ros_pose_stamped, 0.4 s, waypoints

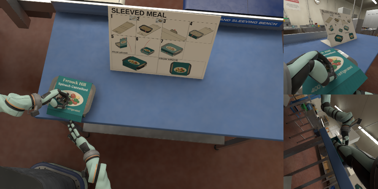R 437 -226 859, 58 25 -78, 39 75 53, 25, tips 47 87 63, 23 120 81, 4 129 85. L 530 -139 946, -8 -71 -70, -99 11 0, 0, tips 16 -34 89, 16 -41 91, 6 -38 53. Base. Camera 364 -505 1963, 28 8 -96, 30 -95 1
right_pose: {position: {x: 0.4367, y: -0.2262, z: 0.8588}, orientation: {x: 0.277, y: 0.901, z: 0.217, w: 0.254}}
right_gripper: {position: 0.0248}
right_thumb: {thumb_x: 0.0468, thumb_y: 0.0871, thumb_z: 0.0628}
right_index: {index_x: 0.0227, index_y: 0.1205, index_z: 0.0812}
right_middle: {middle_x: 0.0039, middle_y: 0.1286, middle_z: 0.0855}
left_pose: {position: {x: 0.5302, y: -0.1394, z: 0.9459}, orientation: {x: 0.615, y: -0.688, z: 0.257, w: 0.286}}
left_gripper: {position: 0.0000}
left_thumb: {thumb_x: 0.0156, thumb_y: -0.0344, thumb_z: 0.0892}
left_index: {index_x: 0.0165, index_y: -0.0414, index_z: 0.0907}
left_middle: {middle_x: 0.0056, middle_y: -0.0381, middle_z: 0.0529}
base: {forward: 0.0000, left: 0.0000, turn_left: 0.000}

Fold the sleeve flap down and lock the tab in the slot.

right_pose: {position: {x: 0.4197, y: -0.2174, z: 0.8900}, orientation: {x: 0.272, y: 0.916, z: 0.180, w: 0.233}}
right_gripper: {position: 0.0250}
right_thumb: {thumb_x: 0.0469, thumb_y: 0.0876, thumb_z: 0.0631}
right_index: {index_x: 0.0227, index_y: 0.1206, index_z: 0.0811}
right_middle: {middle_x: 0.0040, middle_y: 0.1286, middle_z: 0.0854}
left_pose: {position: {x: 0.5303, y: -0.1402, z: 0.9411}, orientation: {x: 0.616, y: -0.688, z: 0.255, w: 0.286}}
left_thumb: {thumb_x: 0.0175, thumb_y: -0.0505, thumb_z: 0.0792}
left_index: {index_x: 0.0195, index_y: -0.0264, index_z: 0.0788}
left_middle: {middle_x: 0.0056, middle_y: -0.0381, middle_z: 0.0528}
